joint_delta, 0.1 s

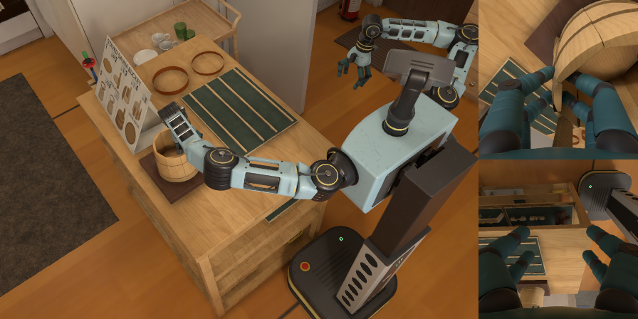R joints 110 73 -104 118 -74 83 44, 412 -251 221, 0 21 -98, -100 0 0, 68, tips 19 -42 131, 19 42 131, -19 42 131, -19 -42 131. L joints 104 53 -119 64 -62 74 53, 564 385 153, 4 -22 -98, 65 75 -14, 4, tips 19 9 131, 19 -10 131, -19 -11 131, -19 10 130. Torso joints 765. Base. Camera -281 714 1328, 48 -30 -82, -58 -81 -5

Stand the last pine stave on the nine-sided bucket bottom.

R500499500499500500500501t500500500i500501500m500500500r500500500 L495499500498500496498496t500486493i500524486m500523488r499479489 B500500500
